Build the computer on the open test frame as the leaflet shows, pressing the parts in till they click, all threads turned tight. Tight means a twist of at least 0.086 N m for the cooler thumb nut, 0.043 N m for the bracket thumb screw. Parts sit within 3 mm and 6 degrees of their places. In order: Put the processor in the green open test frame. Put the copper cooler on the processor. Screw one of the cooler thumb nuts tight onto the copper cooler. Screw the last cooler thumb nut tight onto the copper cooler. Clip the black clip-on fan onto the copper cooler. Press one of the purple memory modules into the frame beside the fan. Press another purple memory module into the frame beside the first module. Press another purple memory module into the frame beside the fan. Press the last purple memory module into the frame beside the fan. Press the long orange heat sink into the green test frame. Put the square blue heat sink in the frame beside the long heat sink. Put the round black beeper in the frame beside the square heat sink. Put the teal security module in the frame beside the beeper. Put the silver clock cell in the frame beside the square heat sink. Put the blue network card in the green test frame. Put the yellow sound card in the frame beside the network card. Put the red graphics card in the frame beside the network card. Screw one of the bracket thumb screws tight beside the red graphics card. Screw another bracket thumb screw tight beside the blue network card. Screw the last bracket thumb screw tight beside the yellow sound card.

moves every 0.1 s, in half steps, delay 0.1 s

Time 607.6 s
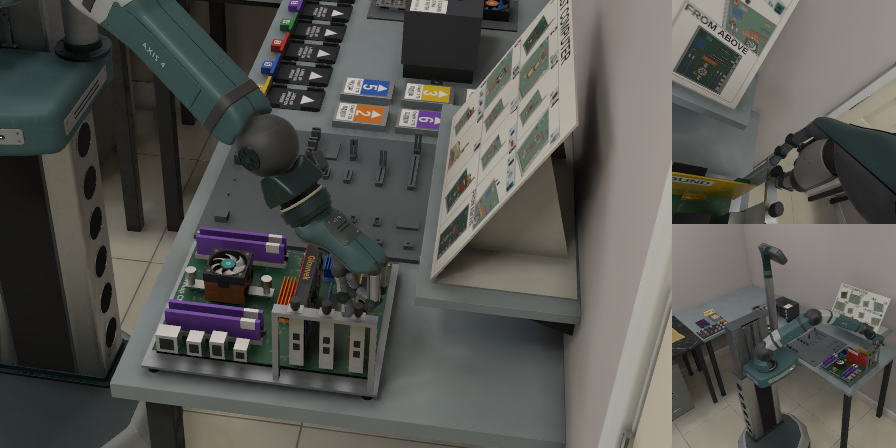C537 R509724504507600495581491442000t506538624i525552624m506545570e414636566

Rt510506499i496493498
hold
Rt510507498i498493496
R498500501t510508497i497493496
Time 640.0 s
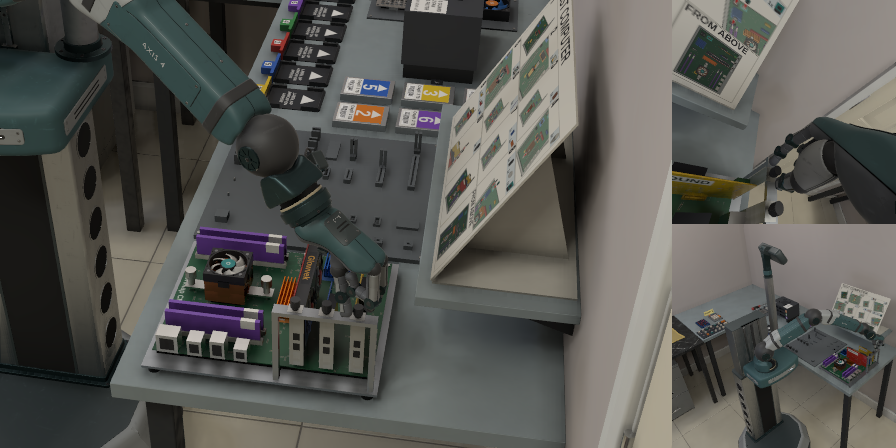C537 R509724504507600495581491442000t504537625i526553625m506544569e414636566

Rt510506499i496492497
hold
Rt510506499i496493497
Rt510507498i496492496
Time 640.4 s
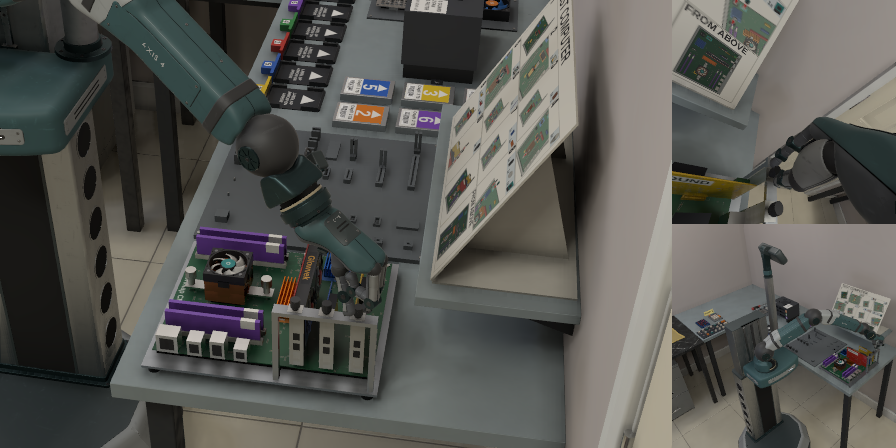C537 R509724503507600495581491442000t508537625i524553626m506544569e414636566

Rt510508497i496492496
Ri497491496
Rt510509497i497490496
hold
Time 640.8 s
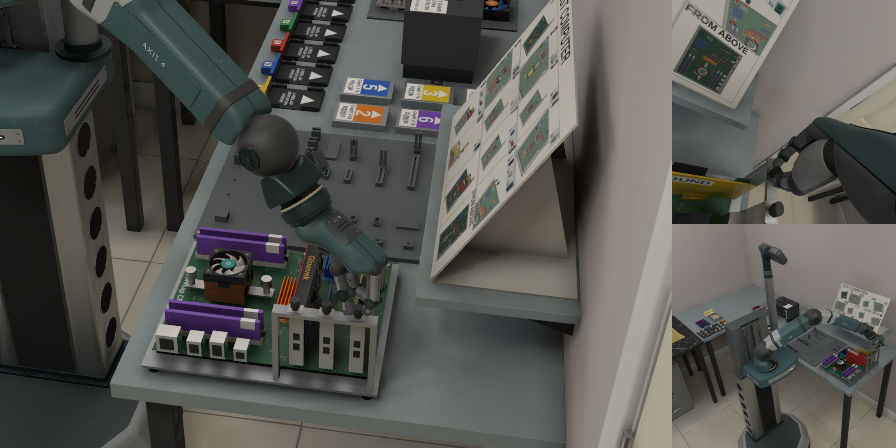C537 R509724504507600495581491443000t509536624i519555626m506544569e414636566

Rt511511497
Rt506498500i498502500
Rt506495500i498505500
Rt506494500i499505500
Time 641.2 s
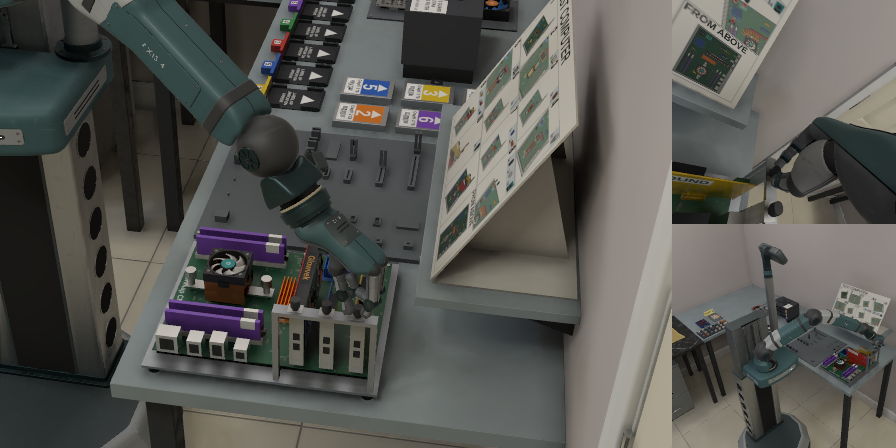C537 R509724503507600495581491442002t511534624i516557626m506544569e414636566

Rt500496500i503503500
Rt493500500i507500500
Rt489504500i510497500
Rt489506500i509494500
